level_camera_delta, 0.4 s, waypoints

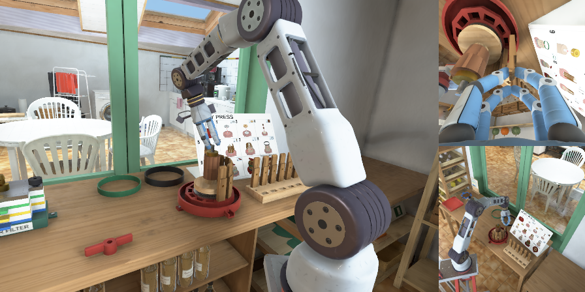R -7 244 878, 42 91 0, 0 0 100, 3, tips 19 -9 147, 18 10 147, -18 4 146, -18 -7 146. Camera 437, 2 28 96, 100 -7 0

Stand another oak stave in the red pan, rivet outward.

R513501493500495500497t500513494i500481491m500482491r500516491
